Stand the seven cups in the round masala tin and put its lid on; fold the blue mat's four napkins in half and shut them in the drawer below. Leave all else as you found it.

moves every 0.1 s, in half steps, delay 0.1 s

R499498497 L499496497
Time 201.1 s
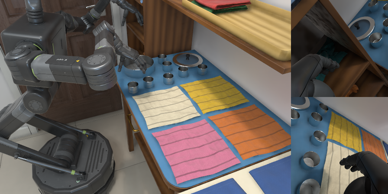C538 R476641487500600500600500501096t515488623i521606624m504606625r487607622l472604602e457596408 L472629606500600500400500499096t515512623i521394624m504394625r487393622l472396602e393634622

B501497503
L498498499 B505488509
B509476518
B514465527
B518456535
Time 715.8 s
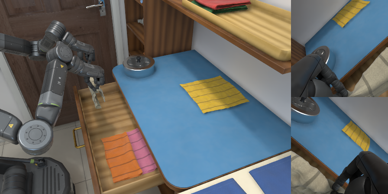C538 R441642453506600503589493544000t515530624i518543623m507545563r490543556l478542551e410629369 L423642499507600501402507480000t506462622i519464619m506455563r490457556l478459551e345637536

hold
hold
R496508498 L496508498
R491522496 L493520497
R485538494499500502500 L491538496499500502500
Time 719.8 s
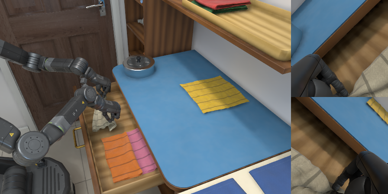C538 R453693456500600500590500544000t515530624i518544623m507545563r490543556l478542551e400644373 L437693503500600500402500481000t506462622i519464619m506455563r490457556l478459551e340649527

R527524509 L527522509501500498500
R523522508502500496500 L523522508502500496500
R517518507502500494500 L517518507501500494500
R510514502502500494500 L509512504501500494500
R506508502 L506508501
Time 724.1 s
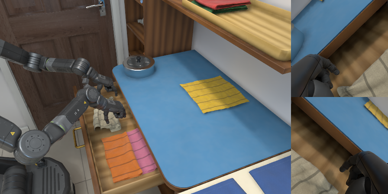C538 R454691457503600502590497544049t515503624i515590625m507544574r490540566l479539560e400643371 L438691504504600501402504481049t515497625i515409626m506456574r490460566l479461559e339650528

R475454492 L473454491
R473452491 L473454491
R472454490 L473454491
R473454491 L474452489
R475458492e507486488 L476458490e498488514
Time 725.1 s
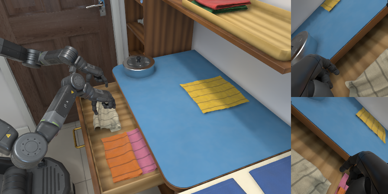C538 R445674453503600502590497544049t515503624i515590625m507544574r490540566l479539560e402640366 L429674501504600501402504481049t515497625i515409626m506456574r490460566l479461559e336647533

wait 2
R497502501t500503500i500498500 L502502501500502500500t500498500i500502500
R497508503t500509500i500492500 L506508502500506500500t500493500i500507500
R495518507501502498500t500512500i500489500 L509516504500510500500t500489500i500511500
R494524508501504498500t500512500i500489500 L515522506501512498500t500490500i500511500
R494526508t500511500i500488500 L516526509501512498500t500490500i500511500
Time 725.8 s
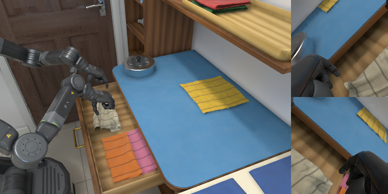C538 R444677455504600502590496543035t515512624i515581626m507544574r490540566l479539560e400642367 L431677501503600501401504487037t515489625i515418626m506456574r490460566l479461559e336647533

R492528508501502498500t500509500i500493500 L516526509498512499500t500491500i500512500
R493528506501502498500t500507500i500494500 L515526506498512499500t500491500i500506500
R496530505t500502500i500496500 L515528506501512498500t500501500
R497532503t500499500i500498500 L513532506501512498500t501492498i502512497m500500499r500500499l500500499
R497532503t500505499i501492499m500500499r500500499l500500499 L513532506501512498500t500498500i500502500m500500501r500500501l500500501
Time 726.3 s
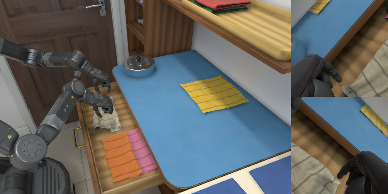C538 R443685457504600502591495542020t515523624i515571626m507544574r490540566l479539560e398645369 L435685503504600500400504498022t515479625i515429626m506456574r490460566l479461559e337647533

R497532503t500502500i500499500m499500500r499500500l501500500 L513532506500510500500t500494499i500505499m499500500r500499500l500500501
R497532503t500501500 L515530504500510500500t501487497i501510497m500500498r500500498l500500498
R497530501m500500501r500500501l500500501 L514530504499510497500t500500501i500498500m499500500r500500499l501500500
R497528501e495506502 L509530504499508497500t499503501m500500501r500500501l500500501
R498528499e496506500 L504528502i499491502l500500501
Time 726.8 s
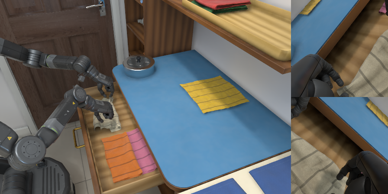C538 R443694457504600502591495542018t515524624i515569626m506544574r490540566l479539560e395648370 L439694505505600499400505508008t516470624i516437624m506457573r490460565l479461559e338647532

R498526499e495506502 L502522501t500503500r500500501
R498522499e495506502 L500518500
R498514499e495504502 L498514499
R498512499e496504500 L498512499
R498508499e497502501 L498508499
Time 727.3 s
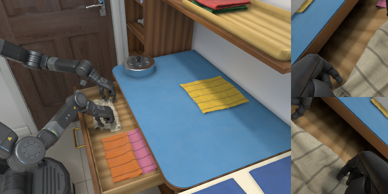C538 R442701457504600502591495542018t515524624i515569626m506544574r490540566l478539560e394650370 L440700505505600499401505509016t515475624i515431625m506456574r490460566l479461559e338648530

R498506499 L499504497
R500502500 L501502498
hold
hold
hold
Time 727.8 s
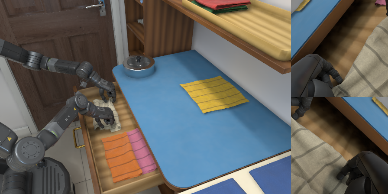C538 R442702457504600502591495542018t515523624i515569626m506544574r490540566l478539560e394650370 L440702505505600499401505509016t515475624i515431625m506456574r490460566l479461559e338649530

hold
R500500500501500498500t500503500i500497500 Lt500497500i500501500
R502500501t500509500i500494500 L503498499t500495500i500507500
R504500502501502498500t500511500 L504498500501500498500t500495500i500509500
R506500501t500505500i500494500 L504496500t500496500i500504500
R506500501501500498500t500504500i500495500 L504498500501500498500t500496500i500504500
R504500502502500496500t501506498i501492498l501500499 L505498498
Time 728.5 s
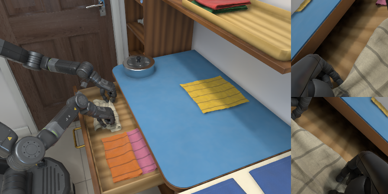C538 R444702458505600502591494541006t515532624i515563626m506544574r490540566l478539560e394650371 L441702505506600500401506509007t515470624i516438625m506456574r490460566l479461559e339648529

R504500502t502520493i503480492m500500497r500500497l501500497 L503498497499500497500t500499500i500501500
R504500502t503528488i505473487 L503496497t501487496i502513496m500500498r500500498l500500499
Rt502519492i503482492m500500497r500500497 Lt502476491i504524490m500500497r500500497l501500497
Rt502516494i503485494m500500497r500500497l500500497 Lt502476490i504523489m500500497
Rt501513495i501487494m500500497r500500497 Lt501484494i502515493m500500497r500500497l501499497
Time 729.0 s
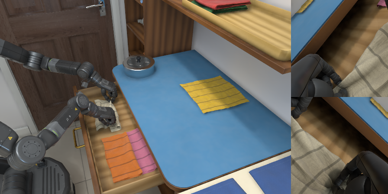C538 R445703459507600503591493541000t516541622i519553623m506544571r490540563l479539557e394650372 L442702505507600499401507509000t517461622i518447624m506456572r490460564l479461558e339649529

Rt501510497i499490496m500500497r500500497 Lt500487495i500512494m500500497r500500497l501500498
Rt501506499i499493498m500500497r500500497l501501498 Lt500490497i500509497m500500497l500500498
Rt502503500i500496499m500500497l501501498 Lt500494498i501507498m500500497r500500497l500500498
R501498498t501501500i499497499m500500497r500501498l500501498 Lt500497499i501504499m500500497l500500498
Ri500498500 Lt500498500i500502500m500500497r500499497l500499498
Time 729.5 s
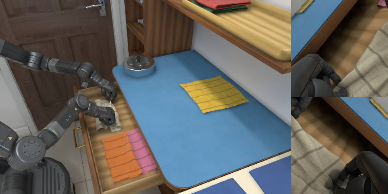C538 R445702458507600503591493541000t514540623i516554624m507544566r491540558l479541553e394650372 L442702505507600499401507509000t516462623i517447624m506456567r490460559l479460553e339649529

Rt501500500i500499500m499500500r499502500 Lt500499500i500501500
Rt501500500i500501500m500500502r499501502l500500502 Lt500500501i500499500r499498500l500499500
Rm500500503r500500503 L500498500m500500502r499499502l500500502
Rt501499500i500501500m500500504r500499503l500499503 Li500499500m500500503r500500503
Rt501499501r500499503l501499503 Lt500501500m500500504r500501503l500501503
Rm500500503 Li500499501m500500503r500501503
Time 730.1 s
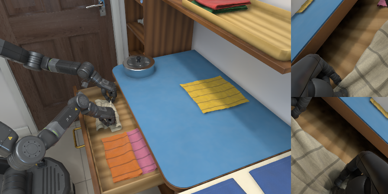C538 R445702458507600503591493541000t515539623i517555625m506544569r490541562l478540556e394650372 L442702505507600499401507509000t516462624i517446624m506456568r490459561l478460555e339649529

Rt500503500i500497500 Lt500497499i500503500
R500498500t501506498i501494498m500500498r500501498l500501498 Lt501494498i501506498m500500499r500499499l501499499
R502498501t501506498i501493498r500500497 L503498499t500493498i501507498m500500497r500500497l501499498
R504496502501500498500t501507498m500500497r500500497 L503496499r500500497
Rm500500497r500500497l500501498 L503496499m500500497r500499497l500499498
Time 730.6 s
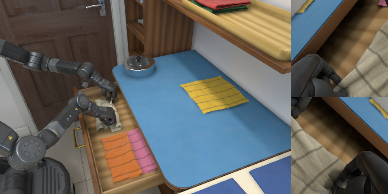C538 R445702459507600503591492541000t515540624i517553625m506544568r490541560l479540555e394650372 L443702505507600499401507509000t516461624i517447625m506456568r490459560l479460554e340648529

R502496501m500500497l500501498 L503496499501500498500i501506498m500500497r500499497l500499498
Rm500500497r500501497l500501498 Lt500493498m500500497l500499498
R500496500i501493498m500500497l500501498 Lm500500497r500499498l500499498
Lm500499498r500499498
Rm500501498r500501499
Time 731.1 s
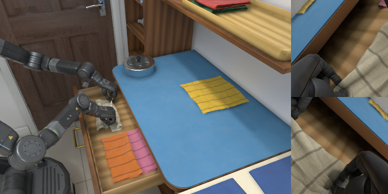C538 R446702459507600503591492541000t515540624i517553625m506544564r490542557l478542552e394650372 L443701505508600499401508509000t516461624i517447625m506455563r490457556l478458551e340648528

Rt501508498 Li501507498
hold
Ri501493497
Rt501508497i501492497 Lt500492498
hold
R499496497 L498496499i501507497
R499492497 L498494499i501508497
R501488498 L496490498
R500486500 L496486498500498500500
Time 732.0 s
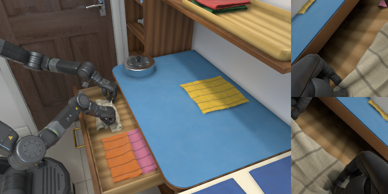C538 R446701459507600503591492541000t515540624i516553625m506545563r490542556l478542551e394649372 L443701505508600499401508509000t515461624i517447625m506455563r490457556l478458551e340648529

R500484500 L494484499500496500500
R500482500 L494484499
R501482498 L494484499500498500500
R501482498 L496484500500498500500
R500482500 L496484498500496500500
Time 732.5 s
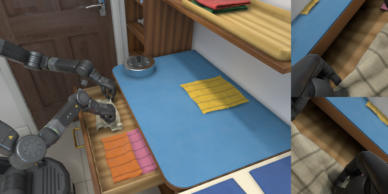C538 R446697459507600503591492541000t515540624i516553625m506545563r490542556l478542551e395648371 L442697505508600499401508507000t515461624i516447625m506455563r490457556l478458551e339648530

R500482500 L494484498
R500484500 L494486498500498500500
R500486500 L496488500
R498490499 L496492498
L498494499
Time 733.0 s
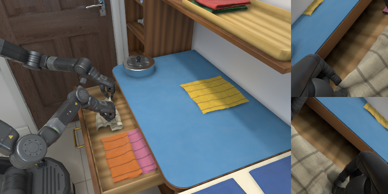C538 R447694459507600503591492541000t515540624i516553625m506545563r490542556l478542551e396647371 L441694505508600499400508504000t515461624i516447625m506455563r490457556l478458551e338648530

hold
hold
hold
R498492499500498500500 L496492498500498500500
R499486497 L493484497500496500500
R499476497500498500500 L486476496500494500500
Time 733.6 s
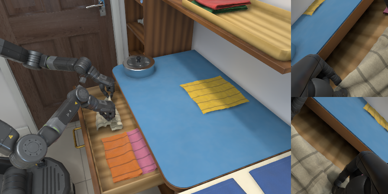C538 R447692459507600503590492542000t515540624i516553625m506545563r490542556l478542551e397647371 L441692505508600499400508503000t515461624i516447625m506455563r490457556l478458551e338648531

R499472497500496500500 L485472496502492501500
R499470497e514484493 L485470496502492501500
R499470497500498500500 L482468497500494500500
R498470499499496502500 L482468497500494500500
R496470498 L485468496499492502500
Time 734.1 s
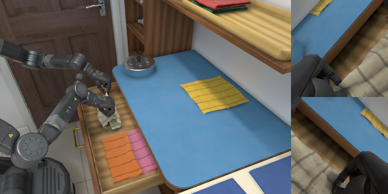C538 R446685458507600503589493545000t515540624i516553625m506545563r490542556l478542551e399644369 L436685504508600501400508496000t515461624i516447625m506455563r490457556l478458551e336648532

R497468497500498500500 L485470496499492502500e501492509
R497466497500496500500 L483468495500494500500
R493464497 L483464495500494500500
R491462496499498502500 L483460495499494502500
R489460495 L483460495501496503500
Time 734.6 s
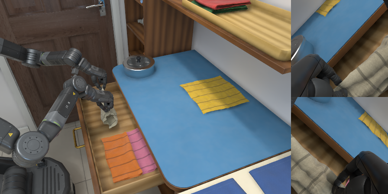C538 R445676458506600503588493547000t515540624i516553625m506545563r490542556l478542551e401641368 L432676503507600500401507490000t515461624i516447625m506455563r490457556l478458551e335647534

R490460493499498502500 L483460495501496503500
R489462495 L483460495
R489462495 L483462495499496502500
R491468496500498500500 L486468496
R494478498 L490476498500498500500
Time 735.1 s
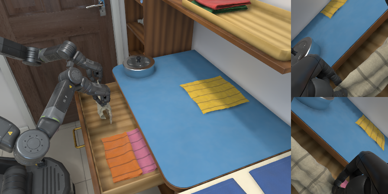C538 R443666457505600503587494548000t515540624i516553625m506545563r490542556l478542551e403638368 L428666502505600501401505487000t515461624i516447625m506455563r490457556l478458551e336645536

R497488497 L494486498
L496494498
R498498499
hold
hold
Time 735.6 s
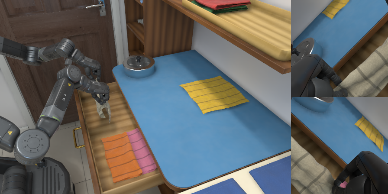C538 R442665456505600503587494548000t515540624i516553625m506545563r490542556l478542551e404638367 L427665502505600501401505486000t515461624i516447625m506455563r490457556l478458551e336644536

hold
hold
hold
hold
hold
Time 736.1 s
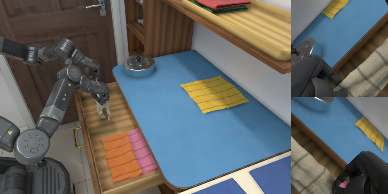C538 R442665456505600503587494549000t515540624i516553625m506545563r490542556l478542551e404638367 L427665502505600501401505486000t515461624i516447625m506455563r490457556l478458551e336644536

hold
hold
hold
R491502496 L491502496
R481508494499500502500 L482508492499498502500
R468514488 L470516489
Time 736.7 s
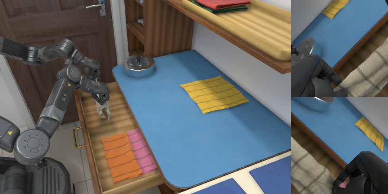C538 R441666456505600503587494549000t515540624i516553625m506545563r490542556l478542551e403639367 L426666501505600501401505486000t515461624i516447625m506455563r490457556l478458551e335645536

R461520485498502504500e491510485 L462522486501498503500
R464524487498502504500 L464524487500500504500
R472526490497500503500 L470528489499500506500
R485528496496500505500 L485528496499500506500
R496530498498500506500 L496530498
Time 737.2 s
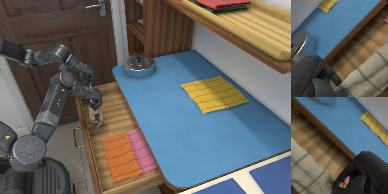C538 R433672453502600501588498548000t515540624i516553625m506545563r490542556l478542551e400642364 L418673498501600500401501485000t515461624i516447625m506455563r490457556l478458551e329648536

R507528503 L508528501499500502500
R515526504 L515526504
R521524507 L521524507
R523524508 L523522508
R525522508 L525522508
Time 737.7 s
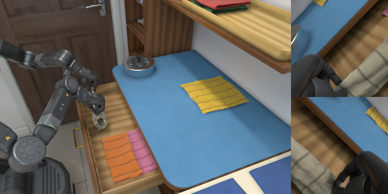C538 R436680455499600500588500548000t515540624i516553625m506545563r490542556l478542551e399643366 L421680500500600500401500485000t515461624i516447625m506455563r490457556l478458551e330650534

R527524509 L527524509
R527524509 L528524510
R527524509 L528524510
R529522508 L527524509
R529524508 L527524509
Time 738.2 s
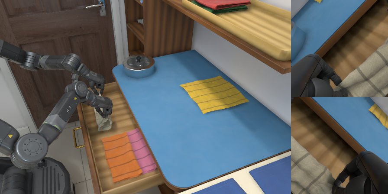C538 R444688457499600500588501548000t515540624i516553625m506545563r490542556l478542551e400644370 L429688502499600500401499485000t515461624i516447625m506455563r490457556l478458551e334650531

R527524509 L527522509
R527524509 L527522509
R527522507 L527524507
R527522509 L527524507e522492490
R525522508 L525522508
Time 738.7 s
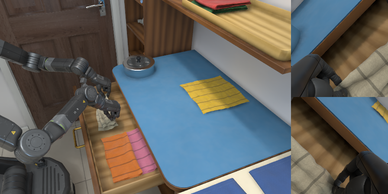C538 R452695460499600500588501548000t515540624i516553625m506545563r490542556l478542551e400644375 L437695505499600500401499485000t515461624i516447625m506455563r490457556l478458551e339649528

R521522507501500498500 L522520509
R517520505502500496500 L517518507502500496500
R514516504502500494500 L512516503501500494500
R508510501 L506512501
R504506500502502496500 L504506502502500496500
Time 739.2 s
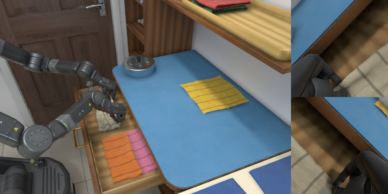C538 R457701462502600501588498548000t515540624i516553625m506545563r490542556l478542551e399644379 L442701507502600500401502485000t515461624i516447625m506455563r490457556l478458551e341650525

L502500501
R498500499
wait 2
Ri501493498 Li501508498
Rt500498500i500503500m500500502r500500502l501499501 Lt500503500i500497500m500500502r500501502l501501501
Rt500478502i499522502m500499504r500497503l501499503 Lt500521502i499478502m500503505r500501504l501502505
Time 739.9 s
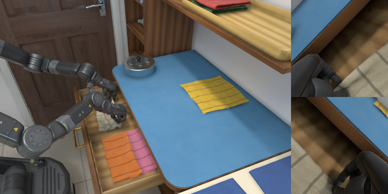C538 R458701462503600501588497547000t515539624i516553625m506545563r490542557l478542552e399645379 L443701507503600501401503485000t515462624i516447625m506455563r490458556l478458551e341650525

Rt500466501i498533501m500499510r500499505l501498504 Lt500533500i498467500m500501509r500501506
Rt500468500i499532500m500499505r500499504l501498506 Lt500531500i499469500m500501508r500501504
Rm500500503r500500503 Li500481498
Rm500500504r500500502l500499504 Li500492499m500500503r500500502l500500502
Rr500500502 Lr500500502
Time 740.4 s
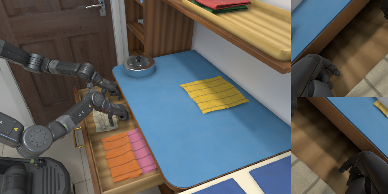C538 R458701462503600501588497547047t515504625i515589626m506544571r490541563l479539558e399645379 L443701507503600501401503485047t515496625i515411625m506457573r490459562l479460556e341650525

Rr500500502
Rr500500502 Lr500500502l500500501
Rr500500502
R498496499 L498496499l500501501
R496496498 L496496498r500501501
R496496498 L496496498
R496496498e506494496 L496496498l501500501
